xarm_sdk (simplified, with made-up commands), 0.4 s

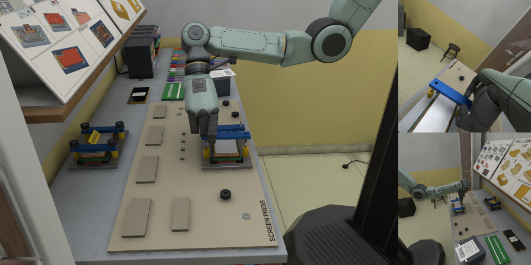R 599 -53 78, -5 5 -100, 34 94 4, 9, tips 23 36 128, 24 74 131, 8 54 76, -14 51 67. Base. Camera 853 602 504, -28 -82 -50, -94 34 -3
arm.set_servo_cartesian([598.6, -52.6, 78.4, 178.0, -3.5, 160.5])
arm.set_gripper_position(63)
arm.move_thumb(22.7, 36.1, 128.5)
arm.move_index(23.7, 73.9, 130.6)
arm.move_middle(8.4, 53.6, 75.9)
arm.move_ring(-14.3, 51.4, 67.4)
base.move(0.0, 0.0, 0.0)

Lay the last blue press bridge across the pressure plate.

arm.set_servo_cartesian([597.8, -52.6, 76.4, 178.2, -3.8, 160.6])
arm.set_gripper_position(0)
arm.move_thumb(23.6, 47.7, 123.7)
arm.move_index(25.9, 62.1, 124.8)
arm.move_middle(8.4, 53.6, 75.8)
arm.move_ring(-13.8, 51.0, 67.6)
